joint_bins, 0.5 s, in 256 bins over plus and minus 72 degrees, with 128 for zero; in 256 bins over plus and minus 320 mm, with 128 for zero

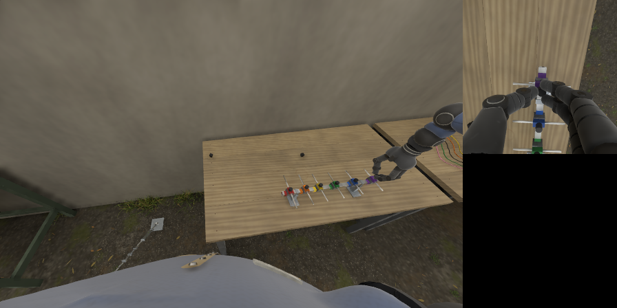R joints 107 71 -126 93 -69 4 -86, 674 -674 152, 1 0 -100, -96 -29 -1, 3, tips 0 -14 176, 15 9 177, -15 14 177. Torso joints 858. Base. Camera 132 1 829, 63 10 -77, 16 -99 -1

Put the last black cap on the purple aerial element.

127 128 128 127 129 128 127 0 128 128 128 128 128 128 128 128 128 128 128 128 128
